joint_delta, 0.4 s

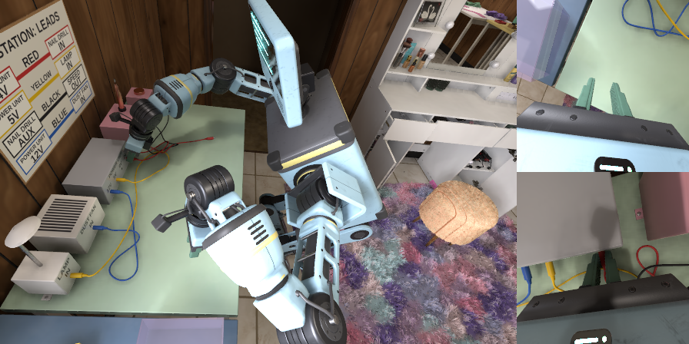R joints 146 -2 -111 58 96 -69 59, 702 20 41, 41 0 -91, 2 -100 1, 10. L joints 155 79 -84 123 102 -109 63, 422 393 141, 17 6 -98, 31 -95 0, 30. Torso joints 215. Base. Camera 349 698 729, -10 -69 -72, -99 1 14

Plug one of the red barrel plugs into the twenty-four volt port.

R499499502499505494497520 L499500500500500500500500 B500500500
